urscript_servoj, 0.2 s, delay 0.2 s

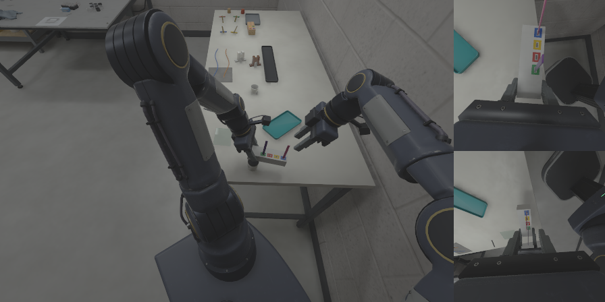R joints -45 63 9 50 2 80 -84, 390 262 243, -28 27 -92, -70 -72 0, 39. L joints 90 8 46 126 9 35 80, 313 361 118, 30 -31 -90, -71 -70 0, 45. Torso joints 536. Camera 10 65 719, 30 49 -82, 85 -52 0
servoj([-0.7840, 1.0967, 0.1495, 0.8762, 0.0383, 1.4034, -1.4615]) # right
rq_move(166) # right
servoj([1.5640, 0.1470, 0.8067, 2.1976, 0.1634, 0.6114, 1.3965]) # left
rq_move(151) # left
set_torso([0.536])

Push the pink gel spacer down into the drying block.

servoj([-0.7206, 0.9349, 0.1209, 1.0372, 0.0589, 1.4167, -1.5299]) # right
rq_move(162) # right
servoj([1.5711, 0.1428, 0.8099, 2.1947, 0.1753, 0.6196, 1.3849]) # left
rq_move(174) # left
set_torso([0.535])
